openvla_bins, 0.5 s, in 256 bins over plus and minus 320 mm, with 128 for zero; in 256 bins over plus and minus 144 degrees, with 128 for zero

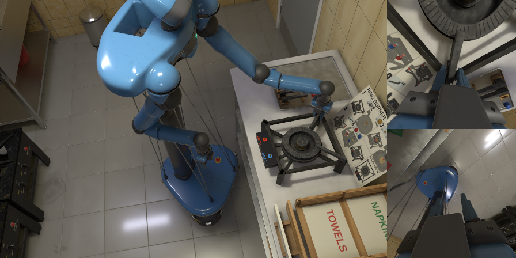R 62 172 1809, 12 54 83, -37 80 -47, 44. L 654 -71 1851, 12 53 84, -80 -44 40, 28. Base. Camera 1716, -12 -54 -83

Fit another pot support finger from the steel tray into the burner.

128 128 128 128 128 128 120 121 108 120 126 122 114 85 128 128 128
